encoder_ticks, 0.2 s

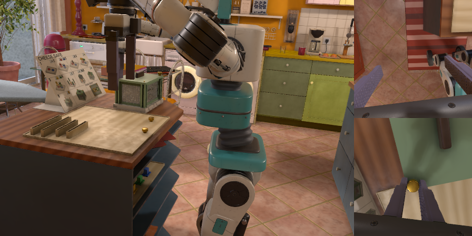R joints 92 43 -80 67 -93 100 145, 569 -339 1031, 0 0 -100, -85 52 0, 24. L joints 154 77 -119 117 -62 113 -138, 311 369 1170, 0 0 -100, 0 -100 0, 128. Torso joints 402. Base. Camera 38 1182 1356, 14 -94 -32, -98 -16 5
3090,2540,1133,2812,987,3188,3701,24,3796,2923,695,3378,1341,3339,482,128,402,0,0,2048

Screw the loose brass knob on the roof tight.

3089,2539,1138,2811,984,3191,3870,39,3797,2923,695,3378,1342,3339,482,128,402,0,0,2048
